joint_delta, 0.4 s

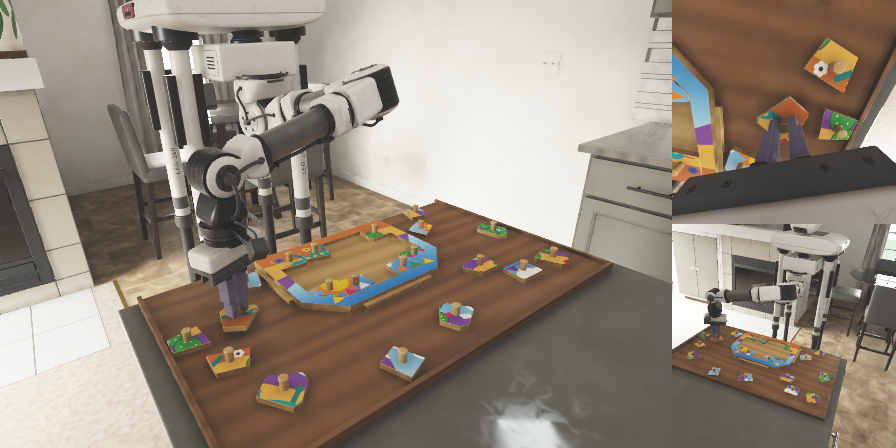R joints -15 105 100 100 77 78 -105, 670 -285 961, 0 0 -100, 40 -92 0, 12. Torso joints 689. Base. Camera 1248 -471 1358, -76 51 -40, 57 82 -4

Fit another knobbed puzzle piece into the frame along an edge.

R422521442570479535719495 B500500500
